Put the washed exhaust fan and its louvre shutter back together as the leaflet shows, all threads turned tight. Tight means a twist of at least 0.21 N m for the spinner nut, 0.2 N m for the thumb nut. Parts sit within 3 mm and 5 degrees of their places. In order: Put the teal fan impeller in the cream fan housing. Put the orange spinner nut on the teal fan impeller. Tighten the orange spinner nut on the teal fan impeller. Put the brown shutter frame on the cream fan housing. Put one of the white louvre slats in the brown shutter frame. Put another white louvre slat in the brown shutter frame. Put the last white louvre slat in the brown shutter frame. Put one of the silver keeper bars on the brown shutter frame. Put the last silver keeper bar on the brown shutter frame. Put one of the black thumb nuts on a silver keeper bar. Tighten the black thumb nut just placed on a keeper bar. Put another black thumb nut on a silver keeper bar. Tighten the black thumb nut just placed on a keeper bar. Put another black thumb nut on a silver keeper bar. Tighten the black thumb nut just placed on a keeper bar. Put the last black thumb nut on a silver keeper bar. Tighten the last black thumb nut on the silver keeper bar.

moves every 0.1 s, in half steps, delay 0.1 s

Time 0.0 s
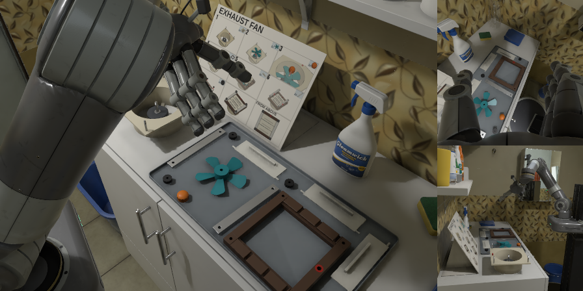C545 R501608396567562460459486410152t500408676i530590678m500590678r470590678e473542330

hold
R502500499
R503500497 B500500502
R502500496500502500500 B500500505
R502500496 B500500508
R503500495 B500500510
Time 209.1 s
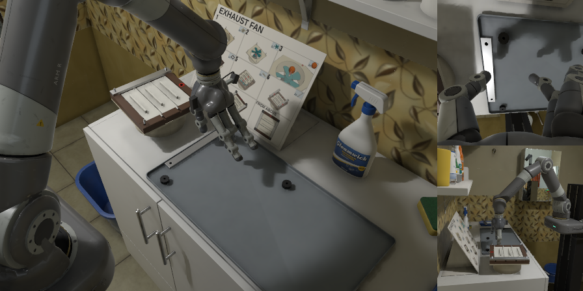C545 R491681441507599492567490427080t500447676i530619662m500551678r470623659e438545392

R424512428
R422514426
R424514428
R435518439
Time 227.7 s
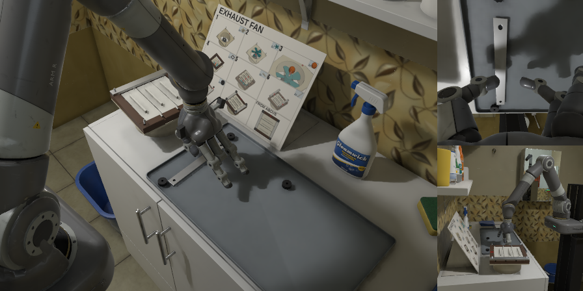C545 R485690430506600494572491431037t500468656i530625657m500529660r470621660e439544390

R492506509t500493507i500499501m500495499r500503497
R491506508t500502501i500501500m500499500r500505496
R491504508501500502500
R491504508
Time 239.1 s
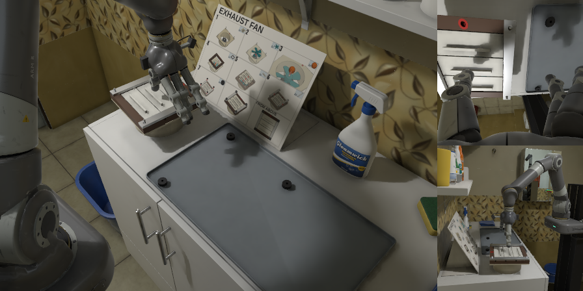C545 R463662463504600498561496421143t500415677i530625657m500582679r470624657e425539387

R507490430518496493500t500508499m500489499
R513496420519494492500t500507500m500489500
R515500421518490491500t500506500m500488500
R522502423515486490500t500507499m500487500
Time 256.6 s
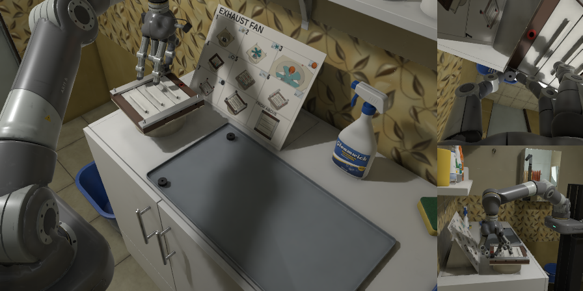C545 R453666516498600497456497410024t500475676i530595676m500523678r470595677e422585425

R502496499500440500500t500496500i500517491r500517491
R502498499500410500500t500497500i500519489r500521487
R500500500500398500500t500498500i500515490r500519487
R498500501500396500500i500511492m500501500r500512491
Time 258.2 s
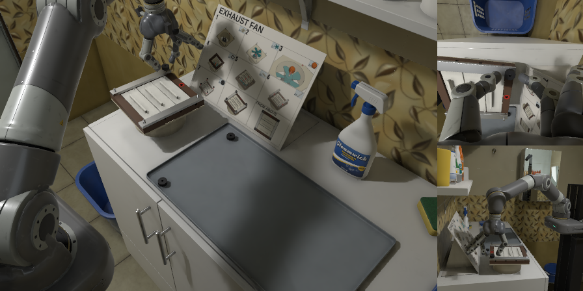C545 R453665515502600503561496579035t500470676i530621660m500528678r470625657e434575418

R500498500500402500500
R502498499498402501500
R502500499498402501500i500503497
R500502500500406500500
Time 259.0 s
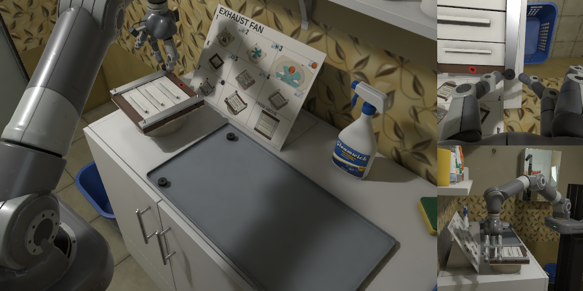C545 R453665515498600502425497567035t500470676i530618663m500528678r470625657e443578417

R501500502500406500500
R498500501500406500500e517520505
R497500500500404500500e532528505
R502500499500402500500e540534501
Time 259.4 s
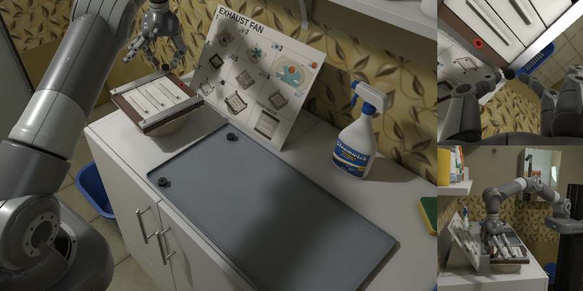C545 R453665515497600500400497500035t500470676i530619662m500528678r470625657e448582418

R503500500500406500500i500503497e534538504
R501504502500428500500e522534505
R500512500500452500500t500504500i500506495m500496500
R500512500500470500500t500505500m500494500
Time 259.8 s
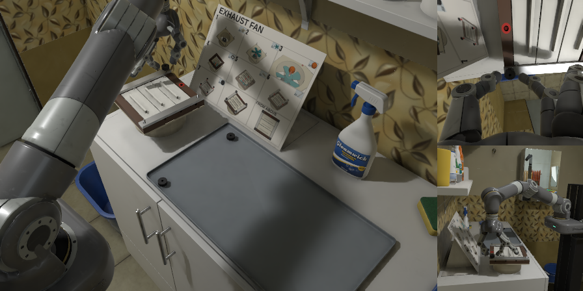C545 R453666515497600498419496441035t500470676i530617663m500528678r470625657e454589418

R499506498500482500500t500505500
R499504498t500505500m500494500
R500502500500504500500t500505500m500495500
R500500500500538500500t500501500m500499500e488488504
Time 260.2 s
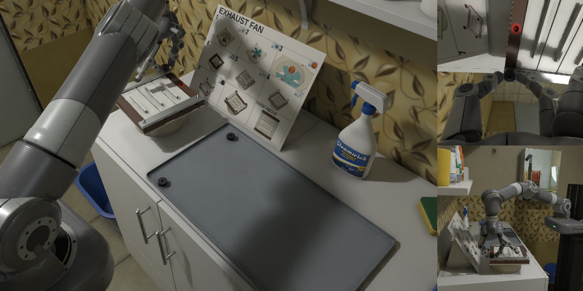C545 R453668515497600498426496432023t500475676i530624657m500522678r470625657e454589418

R500500500499576498500t500502499i500499501m500495498r500498502e472472500
R499500498500596500500t500505498i500495504m500490496r500493506e464462501
R499500498500602500500i500490508e459464500
R502498499500600500500t500506498r500492506e454468501
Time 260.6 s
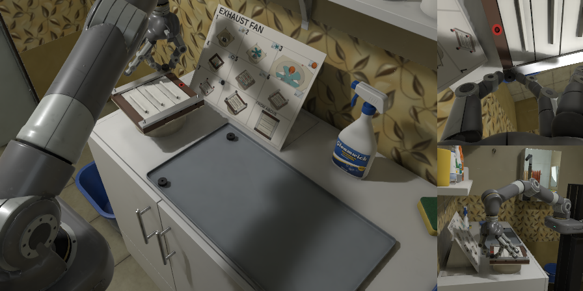C545 R453668515497600499401496484021t500476676i530621660m500520678r470621660e446582419

R502498499500596500500t500506498i500492506r500492506
R502498499500594500500i500492506r500492506
R502498499500596500500i500492505r500492505
R499498498500596500500i500492505r500492505
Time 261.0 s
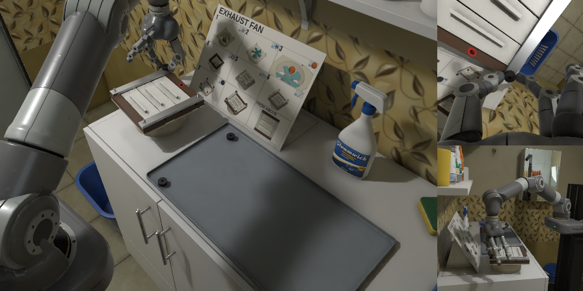C545 R453668515497600501417497555021t500476676i530611668m500520678r470612667e441578418

R499498498502596499500i500492505r500492505
R499498498500598500500i500492505r500492505
R499498498500598500500i500493504r500492505
R499498498500598500500i500496502r500494503
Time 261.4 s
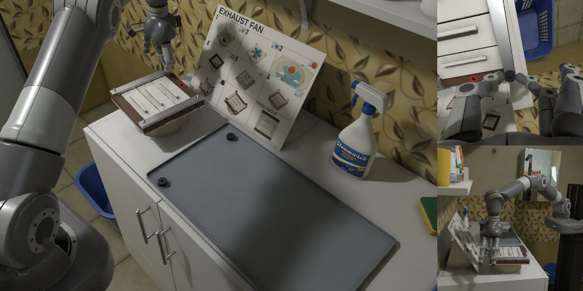C545 R453668515499600503477497597021t500476676i530602673m500521678r470603673e437576418

R499498498500598500500
R499498498500598500500
R499498498500600500500i500498500r500497501
R499498498500602500500
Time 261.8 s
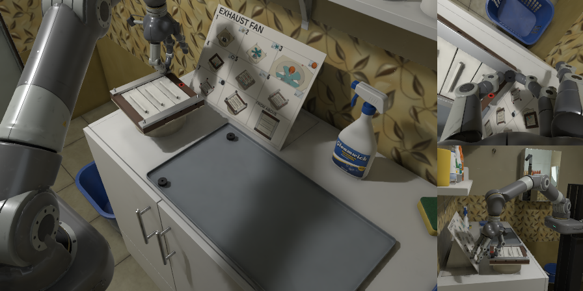C545 R453668515501600503550497586021t500476676i530599675m500521678r470598675e432576419

R498498501500602500500i500497501r500497501
R498498501502602499500
R500498500502602499500
R500498500500602500500
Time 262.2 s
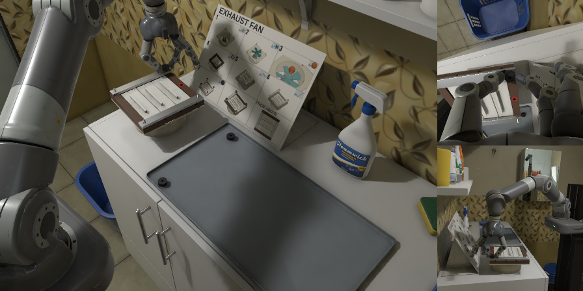C545 R453668515503600501597496525021t500477676i530596676m500521678r470594676e427578421

R500498500500602500500
R498498501500602500500
R500498500500602500500
R500498500500602500500
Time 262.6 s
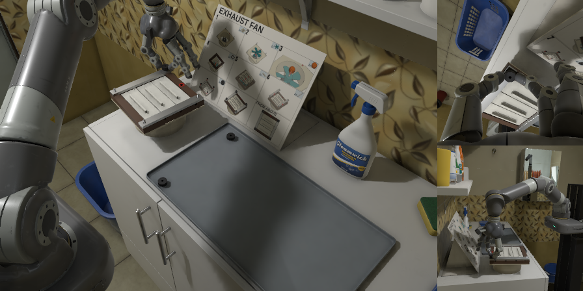C545 R453668515503600498586497449021t500477676i530596676m500521678r470594676e424582423

R500498500500602500500
R500498500500602500500
R500498500500602500500
R500498500500602500500
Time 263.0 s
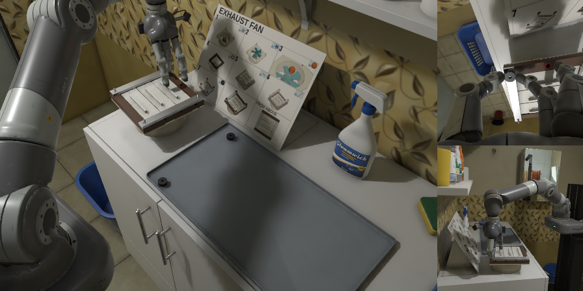C545 R453668515501600497524497403021t500477676i530596676m500521678r470594676e422585425

R500498500500602500500
R500498500500590500500
R500498500500550500500
hold
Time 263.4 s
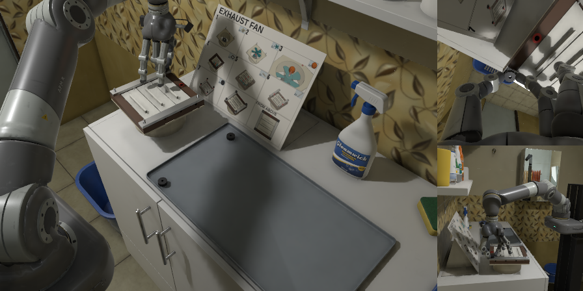C545 R453668515498600497460497408021t500477676i530596676m500521678r470594676e421587425

hold
R500496500i500499500
R500494500t500502499m500496499
R500490500t500499500i500501500m500501500
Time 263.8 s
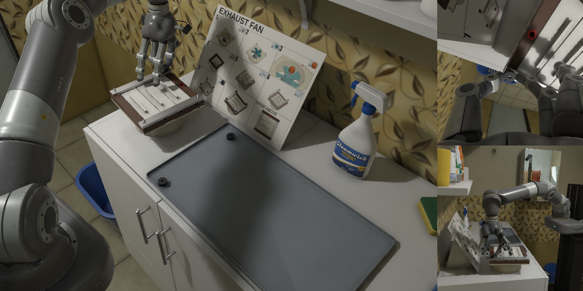C545 R453668515498600497455496411021t500477676i530595676m500521678r470594676e421587425

R500488500t500498500i500501500m500502500
R502488499499490498500t500497500m500503500
R502494499499472498500t500494500i500503498m500505500r500504498
R500498500500440500500i500516491m500505500r500515492
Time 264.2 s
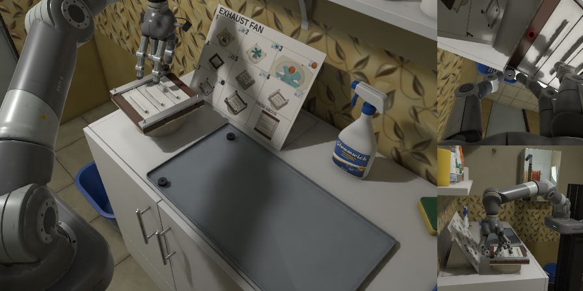C545 R453666515499600497458497409024t500475676i530596676m500523678r470594676e421586425

R500498500500410500500i500519489r500520489
R500498500500398500500i500519488r500520488
R500500500500396500500i500515489m500501500r500516488
R500500497500396500500i500510492r500511491
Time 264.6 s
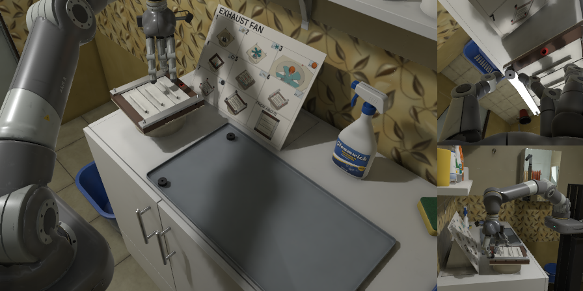C545 R453665516501600497527497404034t500470676i530615664m500527678r470615665e423584424

R499500498500396500500i500507494r500507494
R499500498500396500500r500504497
R500500500500396500500
R502498499500396500500
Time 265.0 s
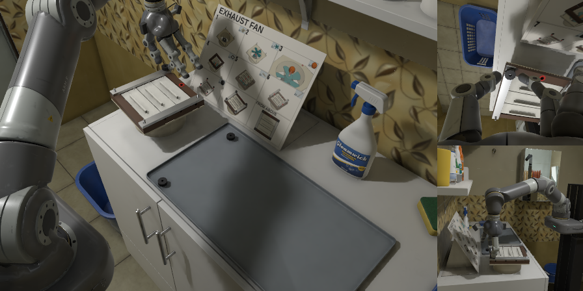C545 R453666515503600499588496453034t500470676i530624657m500528678r470624657e425580422

R500500497498396501500
R500498500500396500500
R500500500500396500500
R500500497500396500500
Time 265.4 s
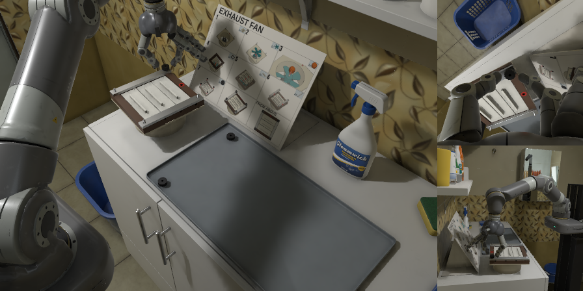C545 R453665515504600501598496521034t500470676i530624657m500528678r470624657e427577421

R502498499500398500500
R502498499500400500500
R500500500500400500500
R502500499500400500500
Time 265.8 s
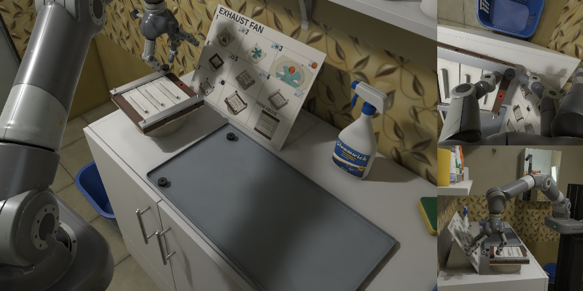C545 R453665515502600503545496589034t500470676i530624657m500528678r470624657e433575418

R502500499498402501500
R502500499498402501500
R500500500500402500500
R500500500500402500500
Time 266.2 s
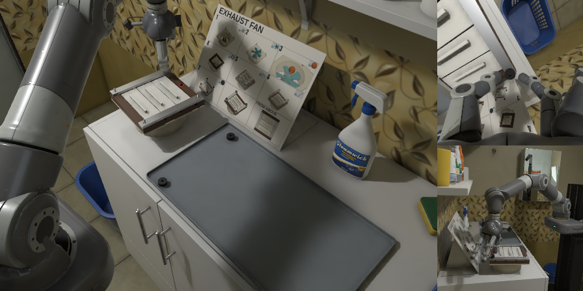C545 R453665515499600503479497598034t500470676i530624657m500528678r470624657e437575418

R502500499500404500500
R501500502500406500500
R501500502500406500500
R500500500500404500500e527520501
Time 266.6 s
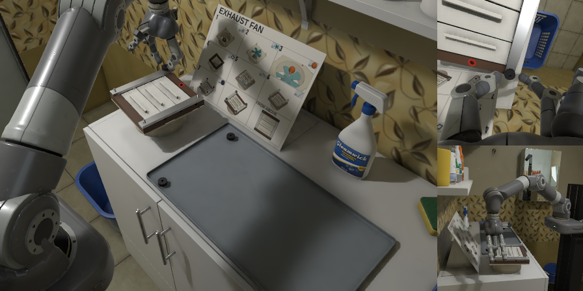C545 R453665515497600502414496550034t500470676i530624657m500528678r470624657e442578418

R500502500500400500500e543528499
R500500500500398500500e547536501
R500498500500400500500e541538503
R501500502500410500500e529538505
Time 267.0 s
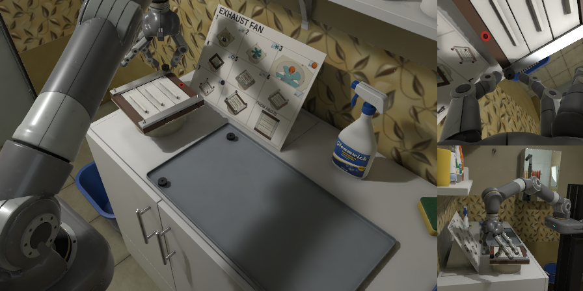C545 R453665515497600499403496475034t500470676i530624657m500528678r470624657e451585418

R503506500500434500500
R500512500499458498500t500505500m500494500
R497510500499476498500t500510500
R498508501500486500500t500506501
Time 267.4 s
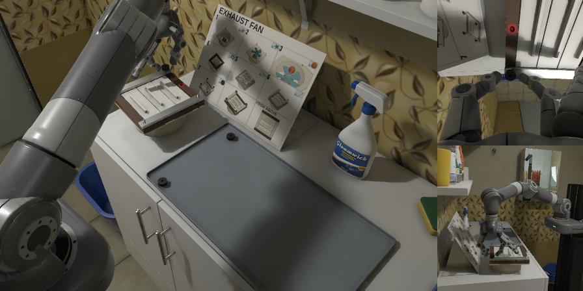C545 R453667515498600498424497435030t500472676i530624657m500526678r470624657e452589419

Rt500504501m500494500
R502500499500512500500t500500499m500497499
R499500498500552500500t500503498i500496504m500493497r500497503e489480499
R500502497500588500500t500505497i500493506m500491496r500493506e472464497
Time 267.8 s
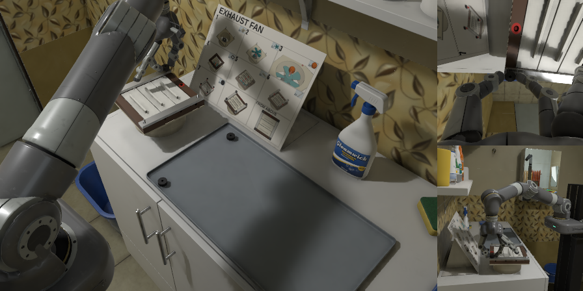C545 R453668515497600498421496439022t500476676i530624657m500522678r470624657e452587419

R500500497500602500500t500505498i500493506m500492497r500493506e459462500
R500498500500602500500t500506499i500492506m500492498r500492506e453466499
R500496500500598500500i500492506r500492506e459472500
R502496499500596500500i500492506r500492506
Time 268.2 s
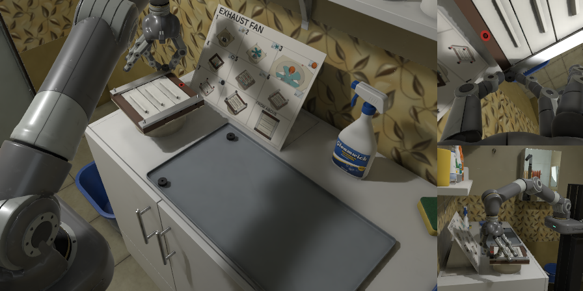C545 R453668515497600500401497511021t500476675i530616664m500521678r470616664e442580419

R502498499500594500500i500492505r500492505
R500498500502596499500t500505498i500492505r500492505
R499498498502598499500i500492505r500494504
R499500498500598500500i500492505r500493504
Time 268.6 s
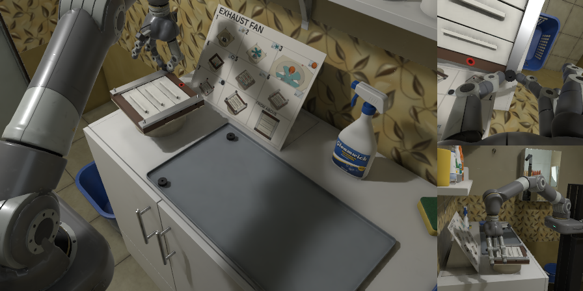C545 R453668515498600503434497575021t500477676i530607670m500521678r470606671e439577418

R500500500500598500500
R500498500500598500500r500497501
R499498498500598500500r500497501
R499500498500598500500
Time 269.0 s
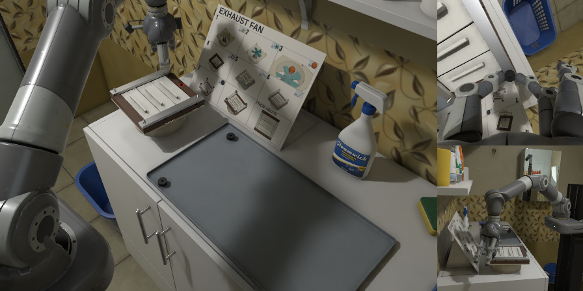C545 R453668515500600503503497600021t500477676i530600675m500521678r470601674e434576419

R499498498502598499500r500496502
R500498500502600499500r500496502
R500498500500602500500
R500500500500602500500
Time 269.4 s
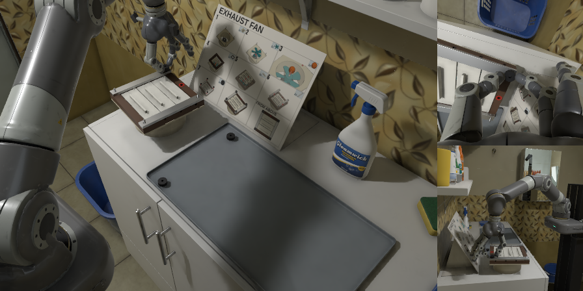C545 R453668515503600502572496570021t500477676i530600675m500521678r470597676e429577420

R500498500500602500500
R500498500500602500500
R500500500502602499500
R500498500502602499500
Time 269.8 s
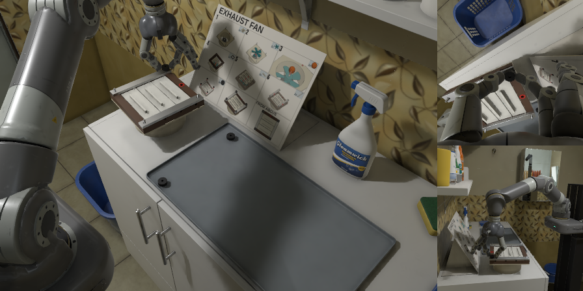C545 R453668515503600499600497498021t500477676i530600675m500521678r470596676e425580422

R500498500500604500500
R500500500500604500500
R500500500500602500500
R500498500500602500500
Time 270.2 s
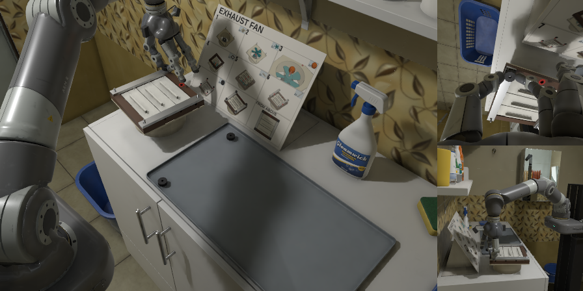C545 R453668515502600497569496427021t500477676i530600675m500521678r470596676e423584424

R501500502500602500500
R500498500500602500500
R500498500500602500500
R500500500502602499500
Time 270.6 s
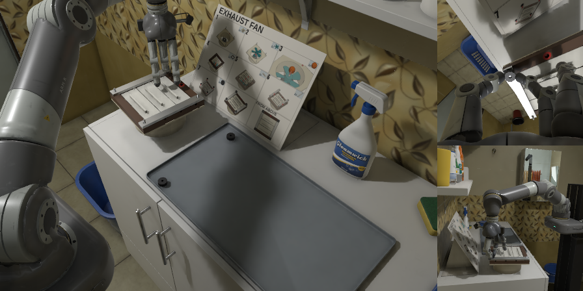C545 R453668515500600496497496400021t500477675i530600675m500521678r470596676e421587425

R500498500502574499500
R500498500500532500500
hold
hold
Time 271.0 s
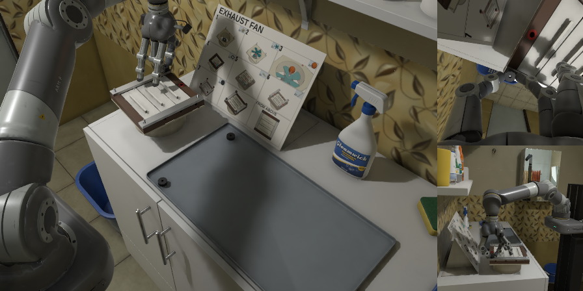C545 R453668515498600497454497411021t500477675i530600675m500521678r470596676e420587425

Rr500499500
R502498499t500503499m500496499
R502496499t500499500m500501500r500501500
R500492500t500498500m500502500r500501500
R500490500500498500500t500497500m500503500
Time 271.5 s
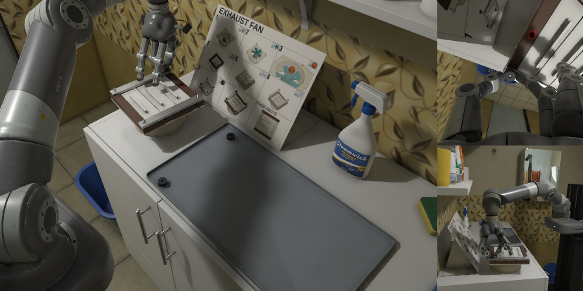C545 R453667515498600497455497411023t500476676i530600675m500522678r470596676e420587425

R502490499500488500500t500496500m500504500
R502492499500472500500t500495500i500511493m500505500r500513493
R500496500500442500500i500518488r500520488
R500498500500412500500t500497500i500519487r500520487
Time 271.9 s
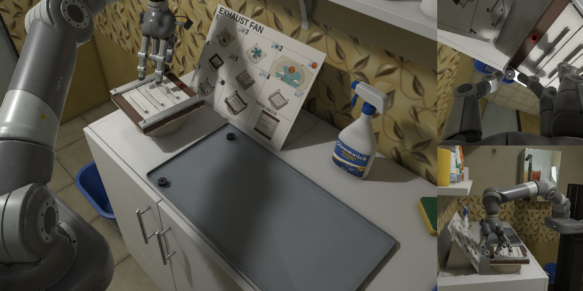C545 R453665515499600497470497405031t500472676i530604672m500526678r470602673e421586425

R500500500500398500500i500514489r500514490
R499500498500394500500i500509493r500511491
R499500498500394500500i500506495r500508494
R500498500500396500500
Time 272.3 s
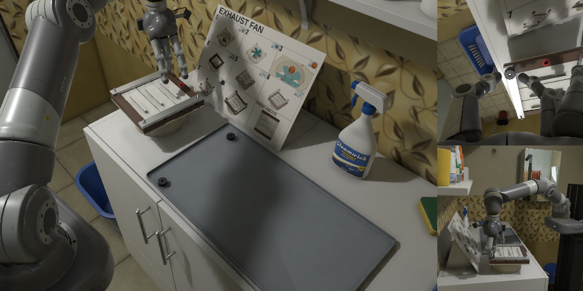C545 R453665515502600497555497417034t500470676i530624658m500528678r470622659e423583424

R500498500500398500500r500503498
R499500498500398500500i500501499
R499500498500396500500
R502498499500396500500i500503497
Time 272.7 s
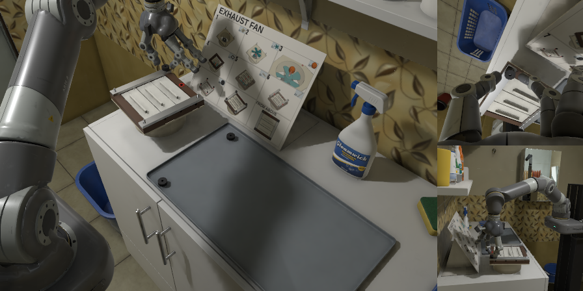C545 R453665515504600499598496481034t500470676i530623659m500528678r470623658e425579422

R500498500500396500500
R502500499500396500500r500502498
R500500497500396500500
R502498499500396500500
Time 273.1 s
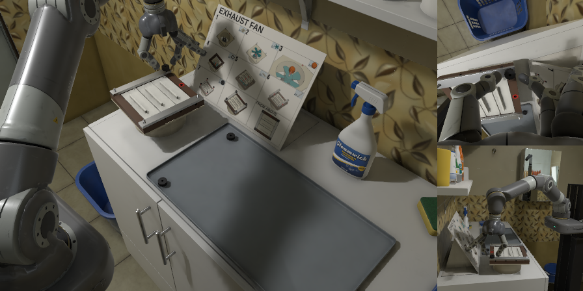C545 R453666515503600502587496549034t500470676i530623659m500528678r470623659e428577420

R499500498500398500500
R500500500500400500500
R502500499498402501500
R502498499498402501500
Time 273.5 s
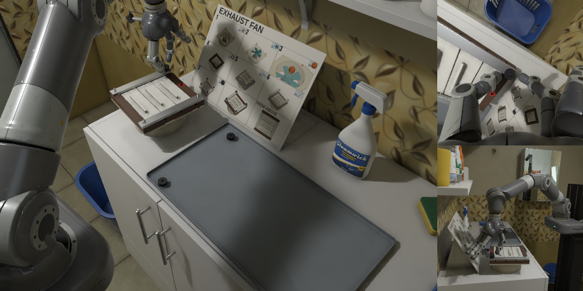C545 R453665515501600504517496598034t500470676i530622659m500528678r470623659e434575418

R502500499500400500500
R500500500500402500500
R500500500500404500500
R501500502500404500500
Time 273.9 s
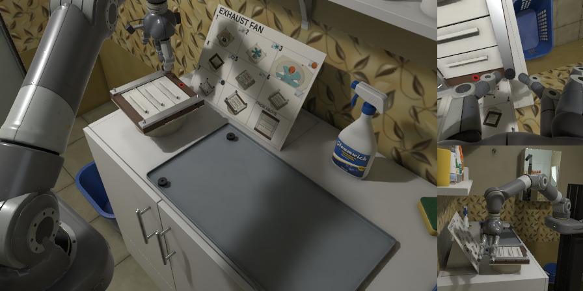C545 R453665515498600503453496588034t500470676i530622659m500528678r470623659e438575418

R501500502500404500500
R502500499500406500500
R500500500500406500500
R500500500500402500500e529524505
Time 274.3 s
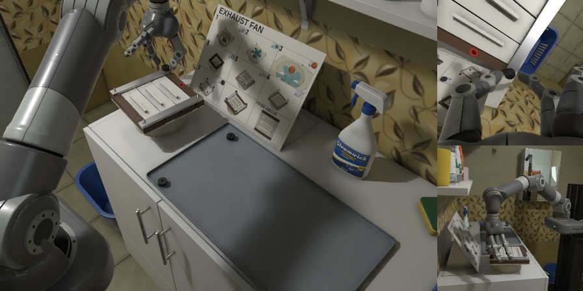C545 R453665515497600501406496533034t500470676i530622659m500528678r470623659e442578418

R500502500499400498500e544532500
R503500500500402500500e544536500
R500500500500408500500e535534502
R500506500500430500500
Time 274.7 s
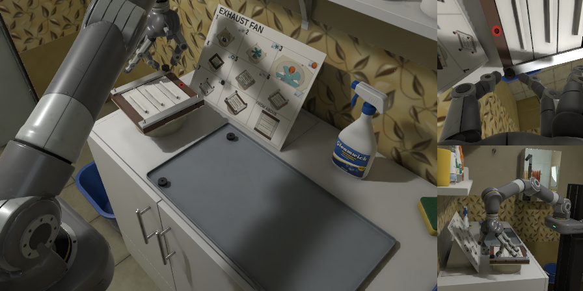C545 R453665515497600499409497459034t500470676i530622659m500528678r470623659e449584418

R500510500500456500500t500504500i500502498m500494500r500502498
R498510501500474500500t500510500
R498508501500486500500t500506500
Rt500504500m500494500
